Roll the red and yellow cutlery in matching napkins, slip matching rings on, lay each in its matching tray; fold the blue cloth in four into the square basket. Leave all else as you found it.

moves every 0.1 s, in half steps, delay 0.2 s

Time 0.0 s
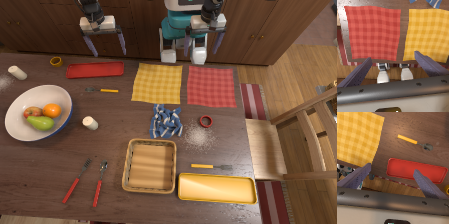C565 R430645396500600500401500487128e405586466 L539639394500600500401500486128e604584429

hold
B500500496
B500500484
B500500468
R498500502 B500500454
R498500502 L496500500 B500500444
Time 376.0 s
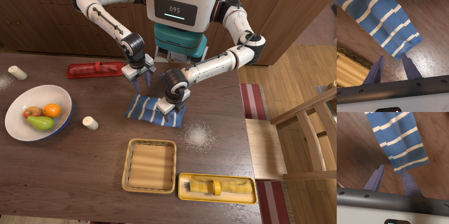C565 R471665360500600500424500435051e418591413 L506665322500600501576499565050e571599359

R528510499500528500500 L470510493500528500500e464502503
R526512497500528500500 L470512495500530500500
R524512495500530500500 L472512495498530500500
R522514491500530500500e524498489 L474514499500528500500
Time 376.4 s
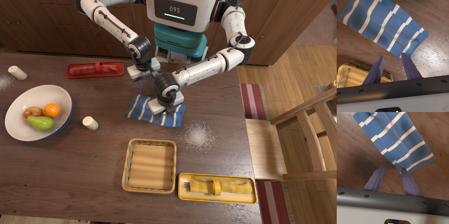C565 R477668360500600500411500454051e423591410 L499668320500600501589500546050e563601359

R519514487500528500500 L476514503500528500500
R517514485500528500500 L478514507500528500500
R515516485500528500500 L478514507500528502500
R515516485500528500500 L478516507500530502500
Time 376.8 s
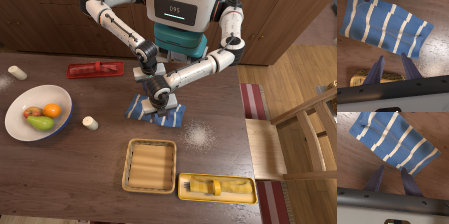C565 R482671358500600500403500476051e428591408 L493671320500600501597499524050e556603360

R517514483498530498500 L478516509498530500500
R515514483498530498500 L478516509498528500500
R513514484500528500500 L480514509500528500500
R513514484500526500500 L482514507500526500500
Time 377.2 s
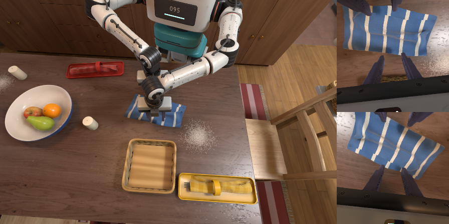C565 R486674354500600500400500498051e432593405 L488674322500600500600500501050e553606361

R513512486500522500500e520502493 L484512507500522500500e486502505
R508508490500516500500 L488508506500516500500e488500504
R504504494498510500500 L492504504500510500500e496500504
R502502498
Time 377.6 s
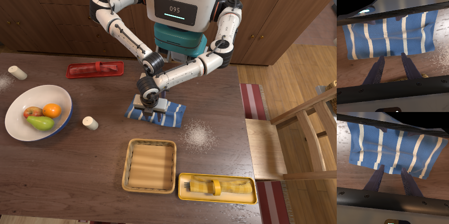C565 R488678351500600501402500519051e437595403 L484677324500600500598500482050e549607362

hold
R500500500
hold
hold
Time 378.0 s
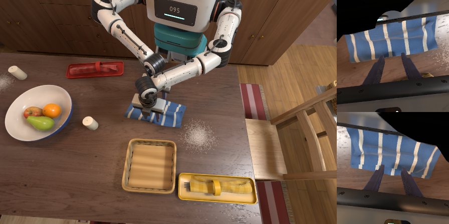C565 R489678350500600500403500523051e438595403 L483678324500600500597500477050e548608362

R500502500 L500504500
R500506498 L500506500
R498512498 L500512500
R498518498 L500518500
R498522496 L500522500
R500522496 L500522500
